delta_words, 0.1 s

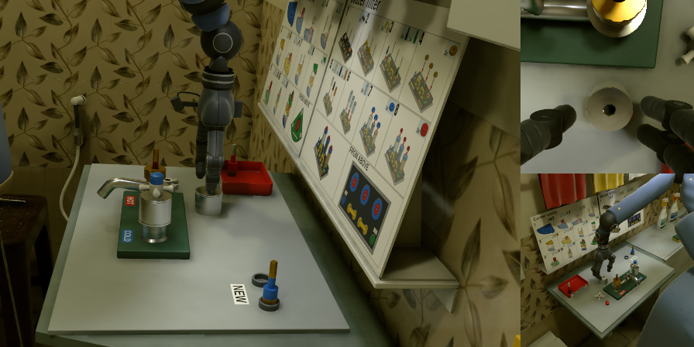R -57 426 1184, -1 100 -1, -15 1 99, 61, tips 0 -42 176, 15 41 178, -15 41 178. Camera 510, 3 33 94, 100 -10 0

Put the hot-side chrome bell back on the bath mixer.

R down 4 away 1 close 1t500500500i500500500m500500500
